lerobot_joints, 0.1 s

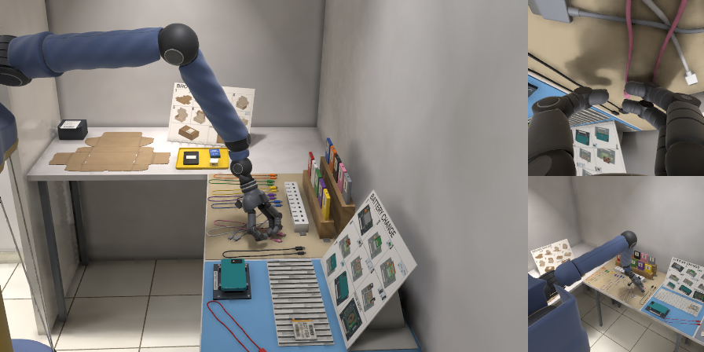R joints 48 109 -110 90 -42 -15 112, 6 -1069 20, -33 -39 -86, 80 -60 -4, 21, tips 0 -22 158, 15 22 161, -15 20 160. Torso joints 850. Base. Camera -1653 -1016 1012, 91 -2 -42, -1 -100 3
{"j1.pos": 47.6, "j2.pos": 109.3, "j3.pos": -110.2, "j4.pos": 89.7, "j5.pos": -42.2, "j6.pos": -15.0, "j7.pos": 111.7, "grip.pos": 14, "thumb_x.pos": 0.0, "thumb_y.pos": -22.2, "thumb_z.pos": 158.1, "index_x.pos": 15.2, "index_y.pos": 22.2, "index_z.pos": 161.5, "middle_x.pos": -15.2, "middle_y.pos": 20.5, "middle_z.pos": 160.0, "t1.pos": 849.7, "forward.pos": 0.0, "left.pos": 0.0, "turn_left.pos": 0.0}

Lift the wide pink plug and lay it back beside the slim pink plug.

{"j1.pos": 46.8, "j2.pos": 112.3, "j3.pos": -108.5, "j4.pos": 87.6, "j5.pos": -38.8, "j6.pos": -4.6, "j7.pos": 99.0, "grip.pos": 14, "thumb_x.pos": 0.0, "thumb_y.pos": -22.3, "thumb_z.pos": 158.2, "index_x.pos": 15.2, "index_y.pos": 21.2, "index_z.pos": 161.5, "middle_x.pos": -15.2, "middle_y.pos": 20.1, "middle_z.pos": 160.3, "t1.pos": 849.7, "forward.pos": 0.0, "left.pos": 0.0, "turn_left.pos": 0.0}
